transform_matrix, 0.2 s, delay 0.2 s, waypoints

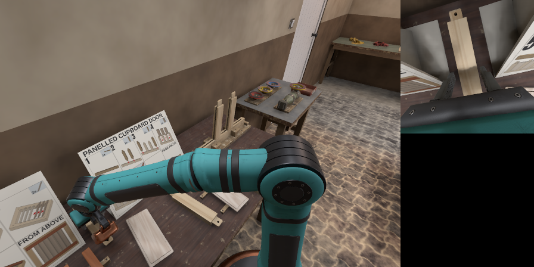R 671 282 53, 34 -1 -94, -3 -100 0, 58. Base. Camera 97 402 774, 50 -65 -58, -78 -62 3
matrix: 0.940 -0.026 0.341 0.671 -0.025 -1.000 -0.009 0.282 0.341 0.000 -0.940 0.053; gripper: 0.058
base: 0.000 0.000 0.000

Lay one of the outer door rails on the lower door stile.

matrix: 0.940 -0.026 0.341 0.675 -0.025 -1.000 -0.008 0.281 0.341 -0.001 -0.940 0.034
